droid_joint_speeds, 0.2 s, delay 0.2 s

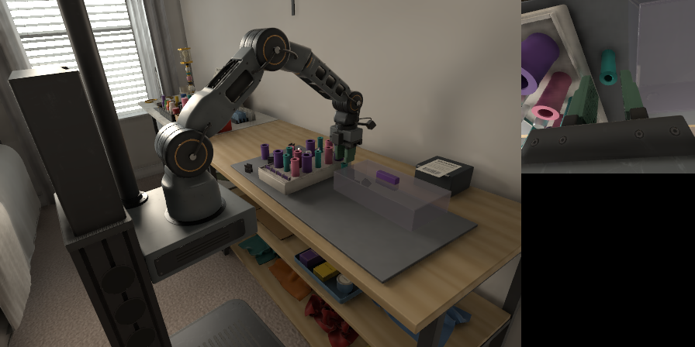R joints 5 45 83 0 52 -2, 591 -45 93, -1 0 -100, -6 -100 0, 31. Torso joints 480. Base. Camera -175 -673 510, 50 75 -43, 81 -59 -8

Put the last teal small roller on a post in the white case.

[-0.02, 0.03, 0.02, -0.08, -0.05, 0.11, 0.67, 0.000, 0.000, 0.000, 0.00]
